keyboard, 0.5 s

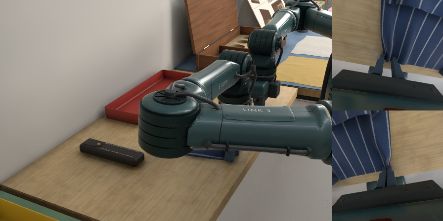R 220 499 970, -1 100 -1, 48 1 88, 2. L 131 499 816, 1 100 0, 49 0 87, 20. Base. Camera 513, -2 43 90, 100 4 0

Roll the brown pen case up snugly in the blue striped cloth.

R> x1 L> d1 w1 x13
